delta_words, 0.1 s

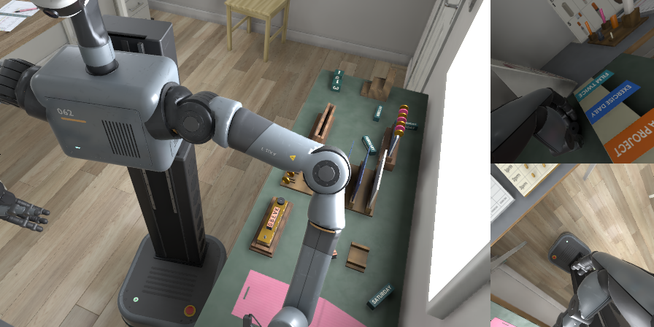R -515 794 521, 92 39 -8, -36 89 28, 96, tips 17 -13 122, 29 106 123, 6 107 125, -18 107 121. L 44 992 166, 0 100 0, 41 0 91, 26, tips 17 -24 124, 25 -68 125, 6 -65 125, -13 -40 66. Base. Camera 1009, 1 74 67, 100 -2 0

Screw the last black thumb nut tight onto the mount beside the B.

R right 0t500500500 L right 0 close 19t500495500i500505500m500506500r500500499 B500500500
